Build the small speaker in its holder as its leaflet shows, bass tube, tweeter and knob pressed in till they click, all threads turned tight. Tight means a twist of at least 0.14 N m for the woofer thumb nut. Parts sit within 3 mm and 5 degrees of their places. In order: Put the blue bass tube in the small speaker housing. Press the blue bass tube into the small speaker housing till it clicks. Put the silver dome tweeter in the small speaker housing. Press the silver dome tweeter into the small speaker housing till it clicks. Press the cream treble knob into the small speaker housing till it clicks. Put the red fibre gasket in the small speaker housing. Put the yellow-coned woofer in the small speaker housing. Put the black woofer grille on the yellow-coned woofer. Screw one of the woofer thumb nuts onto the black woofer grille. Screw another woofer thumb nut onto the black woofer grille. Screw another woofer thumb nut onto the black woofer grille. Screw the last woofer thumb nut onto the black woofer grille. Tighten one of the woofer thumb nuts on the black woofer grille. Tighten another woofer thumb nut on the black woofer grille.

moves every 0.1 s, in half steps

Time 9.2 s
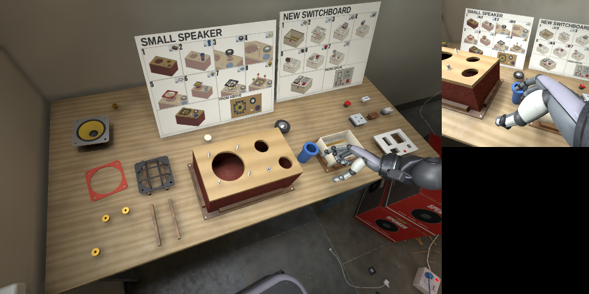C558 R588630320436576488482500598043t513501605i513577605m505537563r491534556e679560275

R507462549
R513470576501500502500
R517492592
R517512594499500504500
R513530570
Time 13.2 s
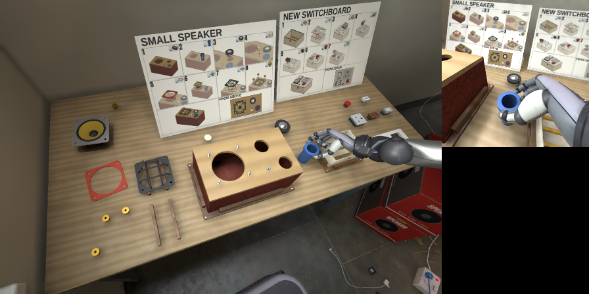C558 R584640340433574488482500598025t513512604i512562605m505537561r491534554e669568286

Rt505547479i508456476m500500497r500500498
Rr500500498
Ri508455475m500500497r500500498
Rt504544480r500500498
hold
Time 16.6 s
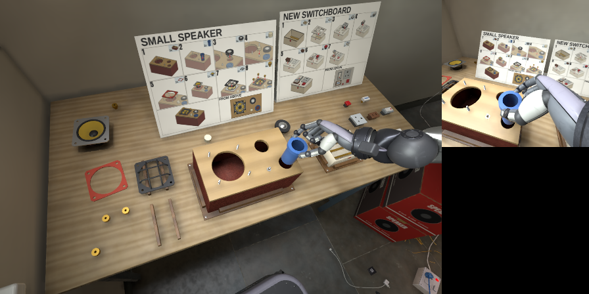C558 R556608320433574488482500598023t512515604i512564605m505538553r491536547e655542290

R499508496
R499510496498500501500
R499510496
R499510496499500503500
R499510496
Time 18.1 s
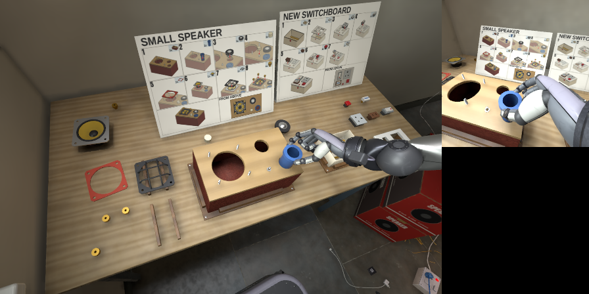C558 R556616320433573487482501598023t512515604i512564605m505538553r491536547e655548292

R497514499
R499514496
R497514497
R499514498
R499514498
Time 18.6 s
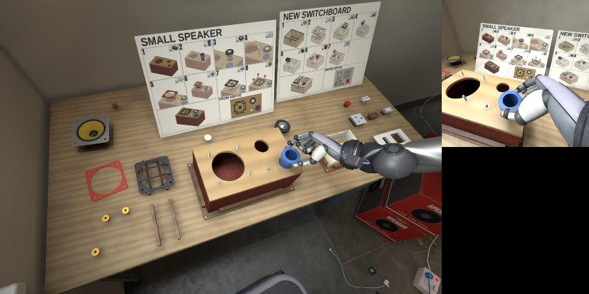C558 R556619320433573487482501598023t512515604i512564605m505538553r491536547e654551293

R499512498
R499512498
R499514498
R497514499
R497514499
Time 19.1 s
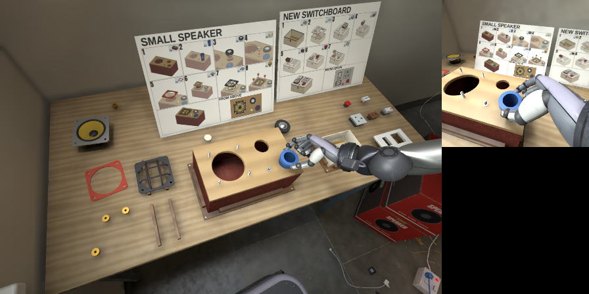C558 R556622320433573487482501598023t512515604i512564605m505538553r491536547e654553294

R499514498
R499512498
R499514498
R499514498
R497514499
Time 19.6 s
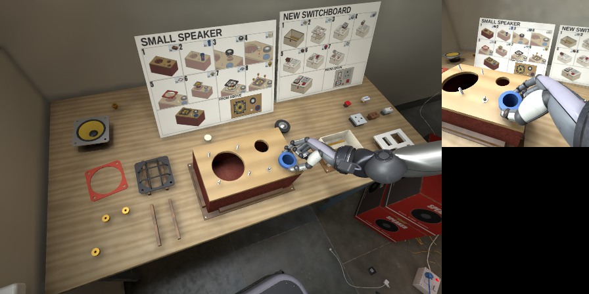C558 R556625320433573487482501598023t512515604i512564605m505538553r491536547e654555294

R499510498
R499506498
R499498498
hold
hold
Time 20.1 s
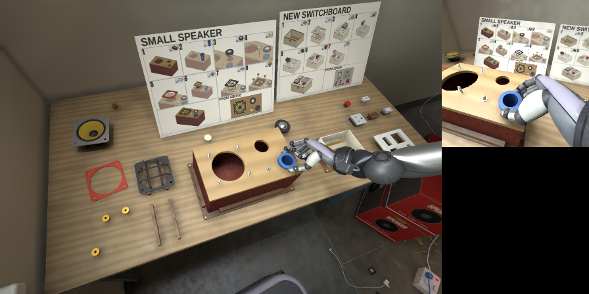C558 R556626320433573487482501598023t512515604i512565605m505538553r491536547e654556294

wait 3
Rt502532489i506463486
Rt500510498i501488498
Rt500499500i500501500
Rt500498500i500503500
Rt500498500i500503500
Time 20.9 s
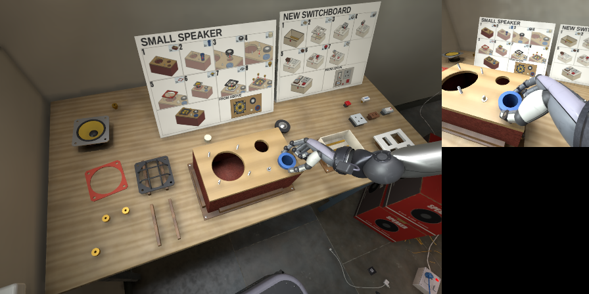C558 R556625320433573487482501598028t512512604i512567605m505538553r491536547e654556294

Rt500496499i500504500
Rt501493500i501506501m500499504r500499504
Rt501496500i501504500m500499506
Rt501499500i501499500m500499506r500499505
R499494498t500502500i500497500m500500505r500499505
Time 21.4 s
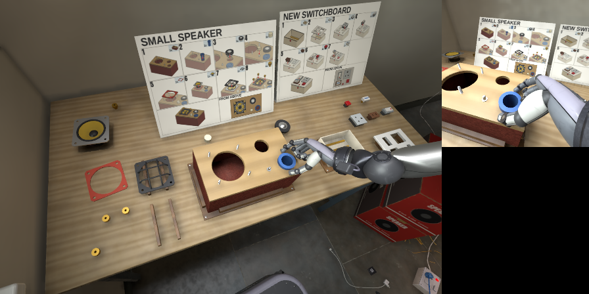C558 R556625320433573487482501598035t513507604i513572605m505536559r491534551e654556294

R499488498
R499484498m500500502
R497484499
Rm500500501
hold
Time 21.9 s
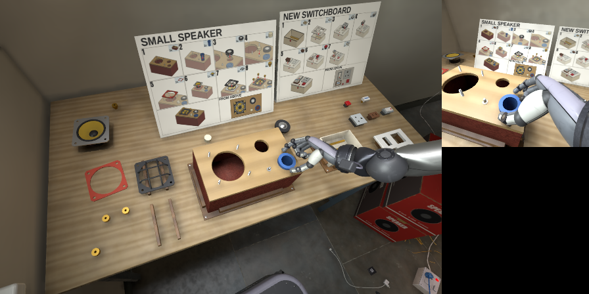C558 R556623320433573487482501598032t513509604i512570605m505536562r491534555e654554294

hold
R499498498t500501501i500499500
Rt500505501i500495500
hold
Rt500505500i500495500
Rt500504500i500495500
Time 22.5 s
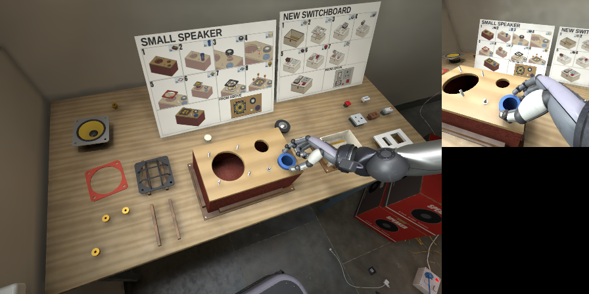C558 R556623320433573487482501598025t513513605i513565605m505536562r491534555e654554294

Rt500504500i500495500
Rt500504500i500496500
Rt500507499i501493499
Rt502521494i503479494m500500498r500500498
Rt500508498i500492498m500500499r501500500
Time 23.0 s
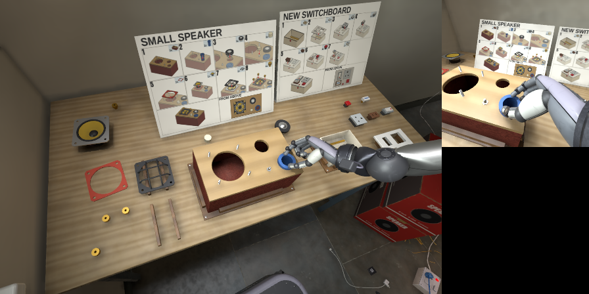C558 R556623320433573487482501598008t513524604i514553604m505536562r491534555e654554294

Rt500495501i499507501m500500501r500500501
Rt499489503m500500501
hold
hold
hold
R499502498
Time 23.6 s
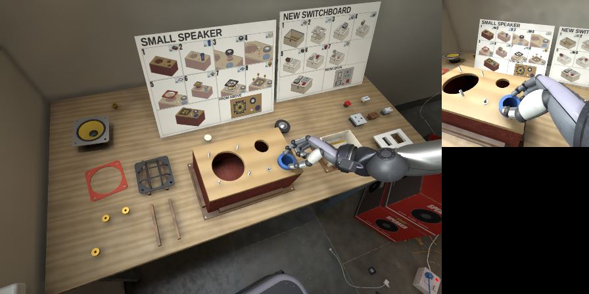C558 R556623320433573487482501598016t513519605i513560605m505536562r491534556e654554294

R499504498
R499506498
R499506498
R499508498i499500501
R497510499
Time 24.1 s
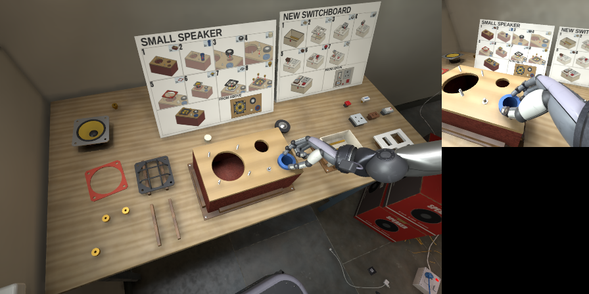C558 R556623320432573487482500598016t513519605i513560605m505536562r491534556e654554294

R497512499
R497514497
R497516497t499499500
R497518497t498499500i498500500
R497520499
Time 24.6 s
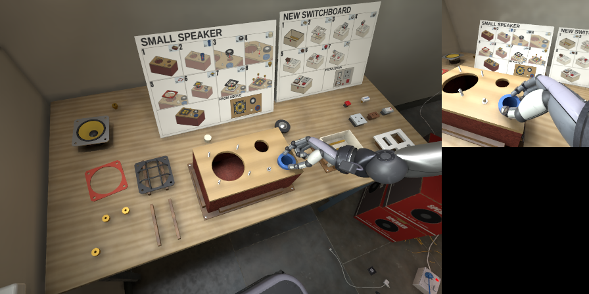C558 R556624320432572488482499598016t514519605i514559606m505536562r491534556e654555294

R497522499
R497524497
R497526497i497501500
hold
Ri497502500
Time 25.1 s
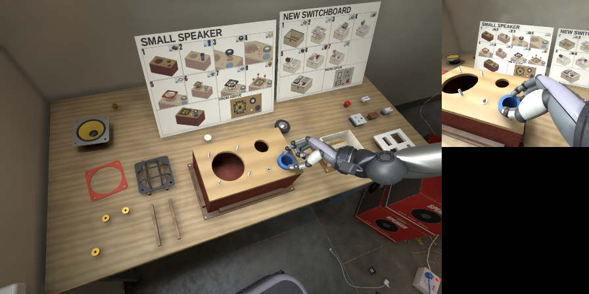C558 R556624320431572489482498598016t513519605i514559605m505536562r491534556e654556294

Rt498500499
R497502503500500500500i496502500
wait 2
Rt499501500
Rt499502500
Ri498504501
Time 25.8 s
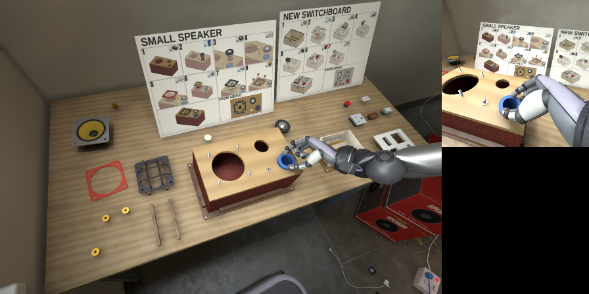C558 R556623320431572489482497598017t512518604i512558605m505536562r491534556e654556294

R499496503t500494500i497512500
R499474503t500484500i497524499
R502452512499504498500t501478500i498527498
R516440537499516498500t501485500i501513499
R530446566498528501500t501494500i503501500
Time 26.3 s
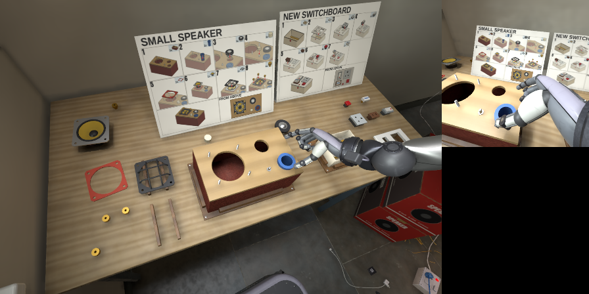C558 R558617324431572492486498599050t512498604i511584604m505536562r491534556e655551293

R545464594498538501500
R551482609498544501500i501498501
R553492617498546501500
R553504617500548500500
R553518615500548500500e480516514
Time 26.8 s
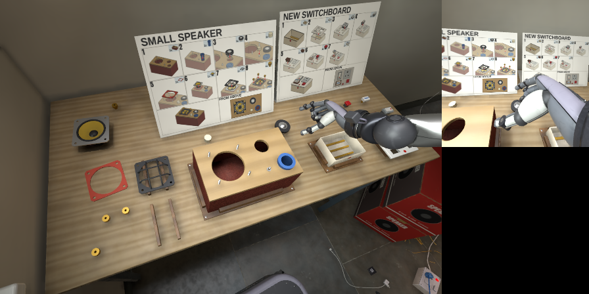C558 R568614348431572512517500599048t513498605i512581605m505536562r491534556e655548292

R549542604500548500500
R538572582498546501500
R524598555500546500500
R512616527500546500500
R503616508500540500500
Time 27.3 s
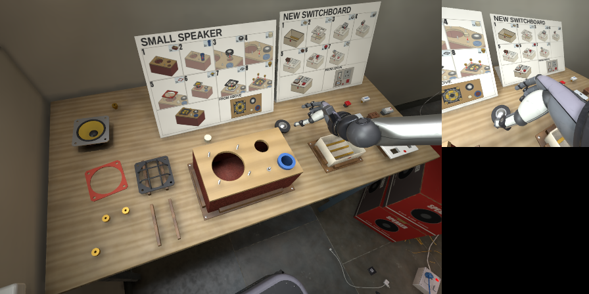C558 R575631362439572533548501588048t513498605i512581606m505536562r491534556e646557297

R499598498500530500500
R499572496
R499542496500508500500
hold
hold
